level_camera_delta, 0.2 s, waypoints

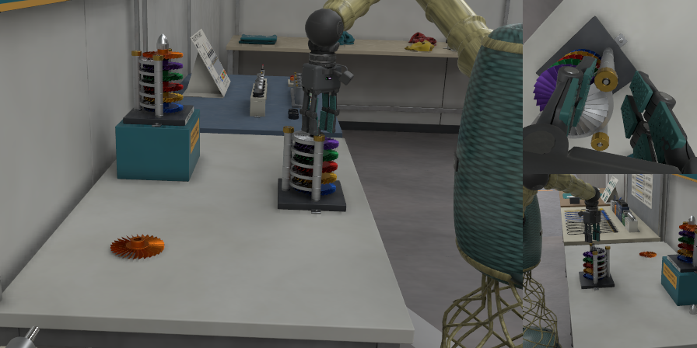R 150 365 1564, 0 100 0, -84 0 -54, 41. Base. Camera 579, 1 30 95, 100 -3 0

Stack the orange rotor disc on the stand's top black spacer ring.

R472475480 B500500500
